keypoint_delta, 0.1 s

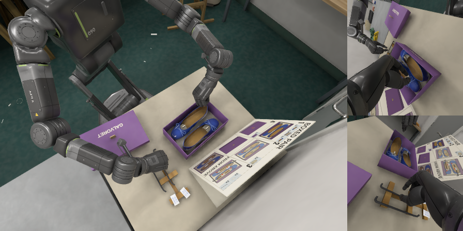R -53 834 169, 6 100 3, 90 -7 44, 6, tips 15 32 125, 16 61 125, 6 44 74, -10 41 66, -21 39 59. L 150 776 422, 31 92 -23, 86 -17 48, 0, tips 15 -37 125, 16 -56 126, 6 -43 74, -10 -40 66, -21 -39 59. Base. Camera 902, 1 91 42, 100 -1 0

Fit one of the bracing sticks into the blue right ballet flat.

R500507501496501498503500502t500500500i500500500m500500500r500499500l500500499 L500500500500500500500500500t500501500i500500500m500499500r500500500l501500500 B500500500
